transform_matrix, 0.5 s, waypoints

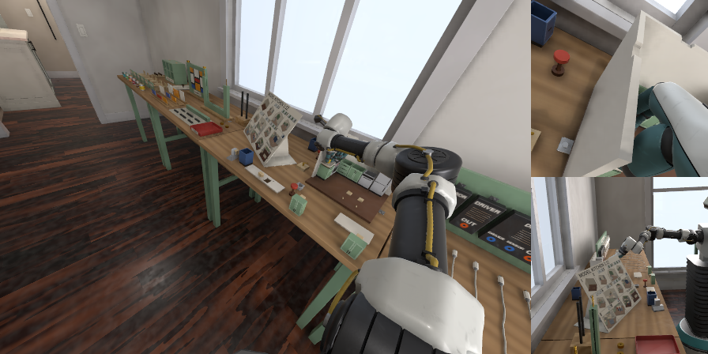R 397 -801 114, 14 -6 -99, -15 -99 4, 8, tips 15 34 124, 23 56 125, 6 58 125, -10 43 56, -22 42 51. Base. Head -45 30. Camera 146 -70 503, 51 -61 -61, -70 -71 13
matrix: 0.979 -0.149 0.135 0.397 -0.143 -0.988 -0.059 -0.801 0.142 0.038 -0.989 0.114; gripper: 0.008; thumb: 0.015 0.034 0.124; index: 0.023 0.056 0.125; middle: 0.006 0.058 0.125; ring: -0.010 0.043 0.056; little: -0.022 0.042 0.051
base: 0.000 0.000 0.000
head: -0.787 0.523

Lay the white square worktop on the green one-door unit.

matrix: 0.979 -0.148 0.137 0.397 -0.141 -0.988 -0.059 -0.802 0.144 0.038 -0.989 0.105; gripper: 0.000; thumb: 0.015 0.038 0.123; index: 0.023 0.054 0.124; middle: 0.006 0.056 0.124; ring: -0.011 0.042 0.056
